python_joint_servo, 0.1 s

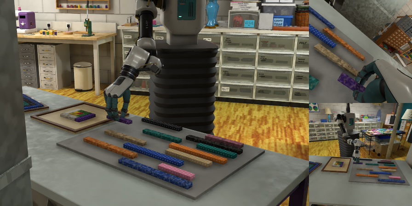R joints 34 5 67 -25 -73 47, 606 -348 899, 3 -3 -100, 67 -74 4, 18, tips 15 30 124, 24 62 125, 7 62 125, -10 40 59, -21 41 53. Torso joints 399. Base. Camera 1923 -396 1316, -95 13 -27, 13 99 0
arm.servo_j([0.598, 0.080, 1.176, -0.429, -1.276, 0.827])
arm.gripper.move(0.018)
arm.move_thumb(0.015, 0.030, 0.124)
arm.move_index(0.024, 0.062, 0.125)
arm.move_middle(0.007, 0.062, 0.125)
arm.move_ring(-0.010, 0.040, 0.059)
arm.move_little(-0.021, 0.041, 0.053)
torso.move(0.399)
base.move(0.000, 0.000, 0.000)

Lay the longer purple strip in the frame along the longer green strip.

arm.servo_j([0.449, 0.138, 1.408, -0.379, -1.339, 0.796])
arm.gripper.move(0.003)
arm.move_thumb(0.016, 0.038, 0.122)
arm.move_index(0.023, 0.058, 0.124)
arm.move_middle(0.007, 0.058, 0.124)
arm.move_little(-0.021, 0.041, 0.052)
